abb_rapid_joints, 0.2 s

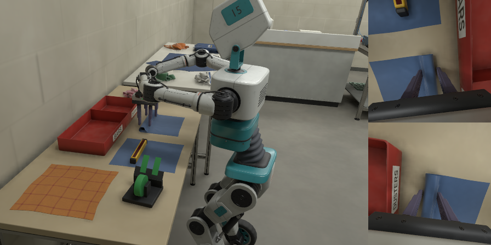R joints 100 16 -116 62 111 -75 -65, 582 -132 31, 0 0 -100, -96 -27 0, 47. L joints 90 3 -97 59 94 -84 -18, 545 3 31, 0 0 -100, 96 27 0, 47. Torso joints 293. Base. Camera -272 1360 770, 36 -84 -42, -91 -41 5
T_ROB_R: MoveAbsJ [100.2,15.7,-116.4,61.7,110.6,-74.6,-64.9], vmax, fine, tool0;
T_ROB_R: g_MoveTo 46.5;
T_ROB_L: MoveAbsJ [90.4,3.3,-96.8,59.5,93.7,-84.4,-18.5], vmax, fine, tool0;
T_ROB_L: g_MoveTo 46.5;
Set_torso [293.5];
Set_base [0.0,0.0,0.0];

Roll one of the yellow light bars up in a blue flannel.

T_ROB_R: g_MoveTo 43.5;
T_ROB_L: g_MoveTo 43.5;
Set_base [0.0,-0.1,0.0];
